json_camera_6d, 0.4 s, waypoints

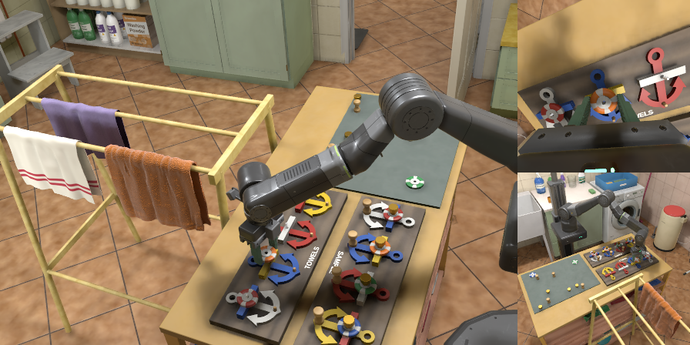R 17 193 1396, 11 76 64, 62 -55 55, 48. Base. Camera 1109, -12 -76 -64
{"arm": {"position": [0.017, 0.193, 1.396], "rotation": [-0.774, -0.336, 0.537, 0.624, -0.554, 0.551], "gripper": 0.048}, "base": [0.000, 0.000, 0.000]}

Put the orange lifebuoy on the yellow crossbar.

{"arm": {"position": [0.019, 0.195, 1.397], "rotation": [-0.774, -0.336, 0.537, 0.624, -0.554, 0.551], "gripper": 0.042}, "base": [0.000, 0.000, 0.000]}
